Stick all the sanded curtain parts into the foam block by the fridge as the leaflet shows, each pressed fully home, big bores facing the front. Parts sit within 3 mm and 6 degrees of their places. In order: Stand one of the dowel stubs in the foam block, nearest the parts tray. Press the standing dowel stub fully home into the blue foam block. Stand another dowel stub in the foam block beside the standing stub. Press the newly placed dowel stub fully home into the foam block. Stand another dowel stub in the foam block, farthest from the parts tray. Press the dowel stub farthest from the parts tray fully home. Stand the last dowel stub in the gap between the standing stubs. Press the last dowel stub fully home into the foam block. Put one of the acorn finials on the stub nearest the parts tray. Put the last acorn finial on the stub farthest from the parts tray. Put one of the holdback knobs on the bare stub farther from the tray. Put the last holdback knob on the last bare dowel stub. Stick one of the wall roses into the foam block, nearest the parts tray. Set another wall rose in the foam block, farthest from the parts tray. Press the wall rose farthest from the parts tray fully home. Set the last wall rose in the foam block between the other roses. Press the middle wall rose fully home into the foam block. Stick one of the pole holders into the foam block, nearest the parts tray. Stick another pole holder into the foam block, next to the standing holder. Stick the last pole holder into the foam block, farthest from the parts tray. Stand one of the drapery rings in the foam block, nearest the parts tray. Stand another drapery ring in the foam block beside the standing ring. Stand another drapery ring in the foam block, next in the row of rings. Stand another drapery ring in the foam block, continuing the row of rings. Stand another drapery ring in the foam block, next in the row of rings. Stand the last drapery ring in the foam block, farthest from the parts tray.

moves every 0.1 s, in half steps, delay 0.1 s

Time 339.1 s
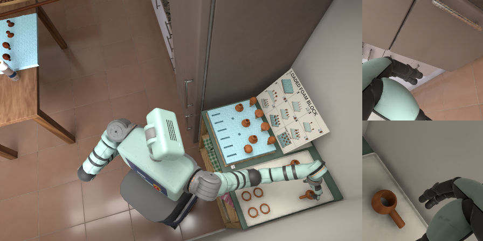C566 R661815292494599513546514412068t513499604i520579605m505579605e584797303 L404883384487594531436516425081t513510603i518411604m503410605e375792308

B496470509
B498480506
B499490503
hold
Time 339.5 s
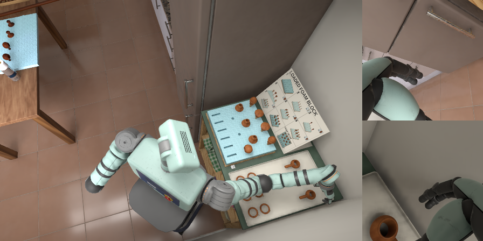C566 R673815288494599513548514414068t513499604i520579605m505579605e594798297 L413883373486594531438516423081t513510603i518411604m503410605e386792296

hold
hold
hold
hold
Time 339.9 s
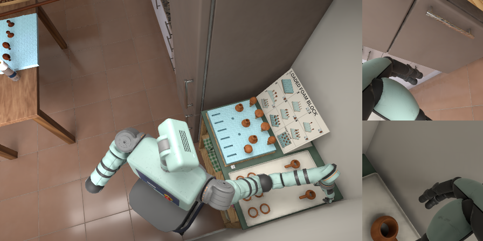C566 R672815289494599512548514414068t513499604i520579605m505579605e595797297 L413883373486594530438516423081t513510603i518411604m503410605e387792295

hold
hold
hold
R501512498500502508500
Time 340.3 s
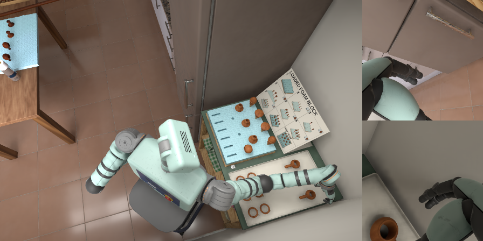C566 R673815288494599513548514414068t513499604i520579605m505579605e595797296 L413883372486594531438516423081t513510603i518411604m503410605e387792295

R508532494497504518500
R508548494497504520500
R505556497500504516500
R502552501501502511500
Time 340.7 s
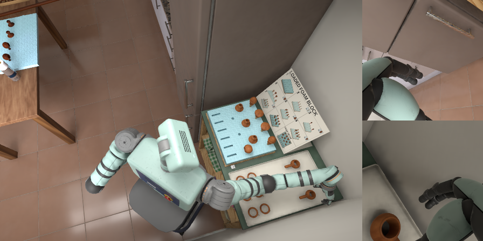C566 R673822287484598511545518412068t513499604i520579605m505579605e598794295 L413883372486594530438516423081t513510603i518411604m503410605e387792295

R498540501
R498518499500500500500
R498502499
hold
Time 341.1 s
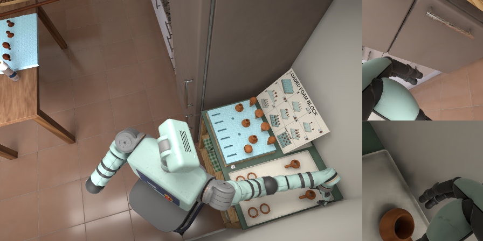C566 R674832287478597512543520412068t513499604i520579605m505579605e599793293 L413883372486594530438516423081t513510603i518411604m503410605e387792295

hold
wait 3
R500494500
hold
hold
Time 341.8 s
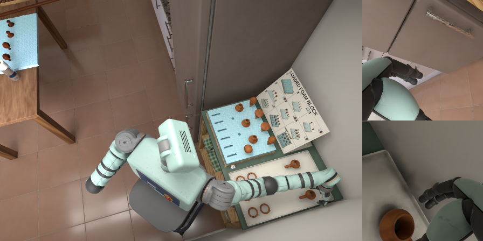C566 R674832287479597512543520412068t513499604i520579605m505579605e599793293 L413883372486594530438516423081t513510603i518411604m503410605e387792295

hold
R497508503
R496522505500498500500
R495530505
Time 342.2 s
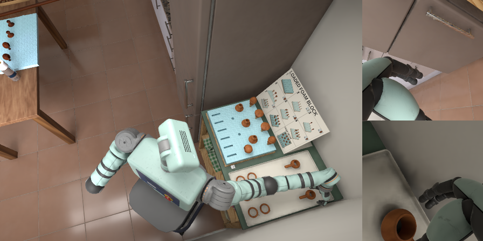C566 R674833288479597512543520412068t513499604i520579605m505579605e599793293 L413883372486594530438516423081t513510603i518411604m503410605e387792295

R495530505
R496526505
R497518503
R498508501
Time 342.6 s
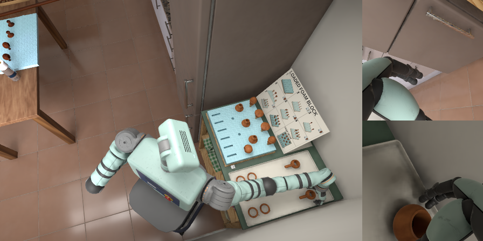C566 R673840289478597512543520412068t513499604i520579605m505579605e598795292 L413883372486594530438516423081t513510603i518411604m503410605e387792295

R498500501
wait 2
Rt500504500i500497500m500497500
Rt500507500i500495500m500495500
Ri500495500m500495500
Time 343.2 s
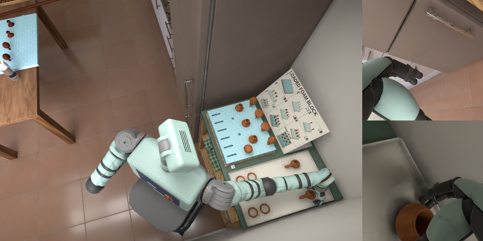C566 R673841289478597512543520412066t513500604i520578605m505579605e598795292 L413883372486594530438516423081t513510603i518411604m503410605e387792295

Rt500506500i500495500m500495500
Rt500506500i500495500m500495500
Rt500506500i500495500m500495500
Rt500505500i500495500m500495500
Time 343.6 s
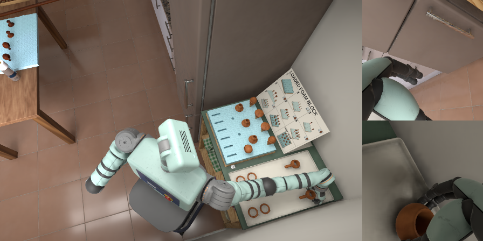C566 R673841289478597512543520412052t513508604i520572605m505572605e598795292 L413883372486594530438516423081t513510603i518411604m503410605e387792295

Rt500500501i500495500m500499500
Rt500504500i500499500m500499500
Rt501512499i500496500m500496499
Rt501520497i499493499m500492498
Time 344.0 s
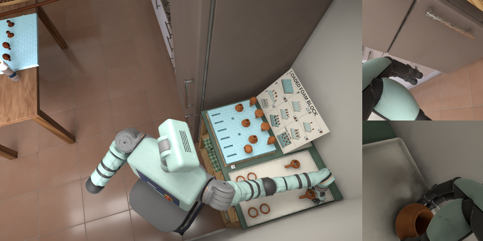C566 R673841289478597512543520412048t513509605i520568605m505570605e598795292 L413883372486594530438516423081t513510603i518411604m503410605e387792295

Rt501520497i499491499m500491498
R498494499t501520497i499489499m500489498
R498488499
R498484501
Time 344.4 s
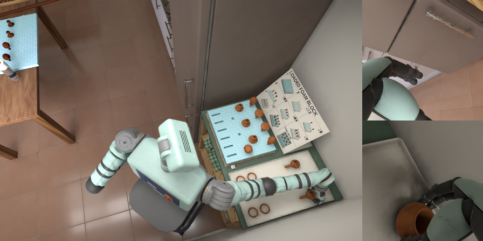C566 R673841289478597512543520412045t513511605i520568605m505569605e598795292 L413883372486594530438516423081t513510603i518411604m503410605e387792295

R498480501t502520496m500490498
R498478499
R500484500
hold
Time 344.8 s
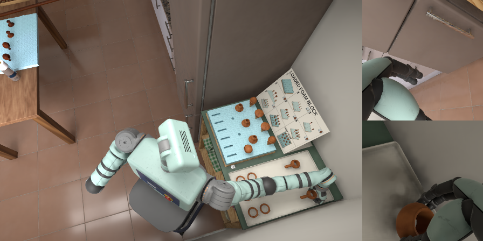C566 R673838289479597512543520412045t513511605i520568605m505569605e598795293 L413883372486594530438516423081t513510603i518411604m503410605e387792295

R498496499498500499500
hold
R498492501
R498472501
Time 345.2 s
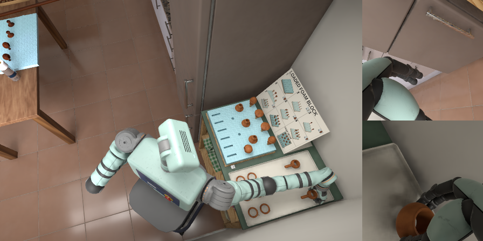C566 R673837289479597511543520412045t513511604i520568605m505569605e598794293 L413883372486594530438516423081t513510603i518411604m503410605e387792295

R498448499
R496426501501500498500
R496410501502500494500e504488516
R496404501503500490500e504486516
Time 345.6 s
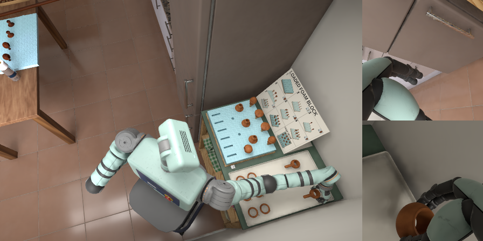C566 R673827289480597512544520412045t513511604i520568605m505569605e598793296 L413883372486594530438516423081t513510603i518411604m503410605e387792295

R496402501503500488500e502484521
R491402502505500483500e500488523
R489404503507500475500
R487412503509500465500
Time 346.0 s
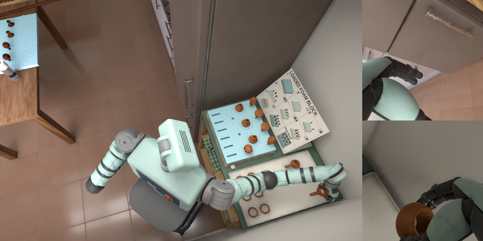C566 R673806289490598515546518413045t513511604i520568605m505569605e599791300 L413883372486594530438516423081t513510603i518411604m503410605e387792295

R484424504514500458500
R484448504515500452500
R484474504514500450500e463562475
R484490504514500450500e455572461
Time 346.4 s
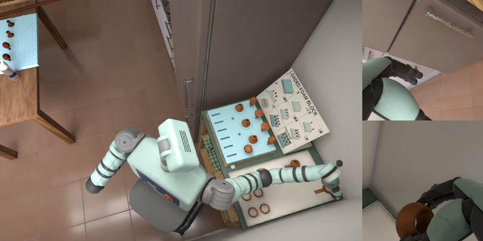C566 R671790290521595524550511414045t513511604i520568605m505569605e594796302 L413883373486594530438516423081t513510603i518411604m503410605e387792295

R484498504515500454500e452568456
R489500501509500474500
hold
R499498502501500498500
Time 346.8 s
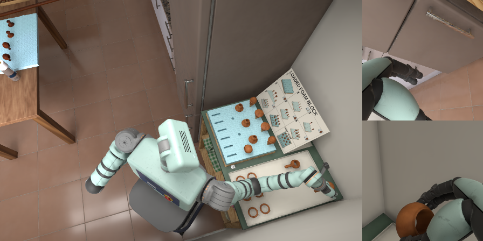C566 R669789291549581532552502415045t513511604i520568605m505569605e585809294 L413883372486594531438516423081t513510603i518411604m503410605e387792295

hold
hold
hold
B501504500
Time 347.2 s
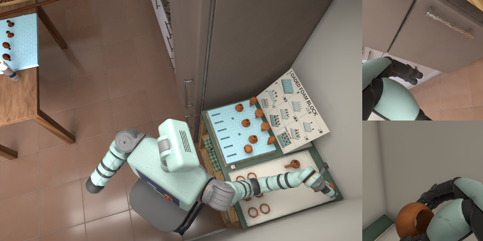C566 R669789291550581532552502415045t513511604i520568605m505569605e585809294 L413883372486594530438516423081t513510603i518411604m503410605e387792295

B502512500
B503521500
B505529501
B507537501
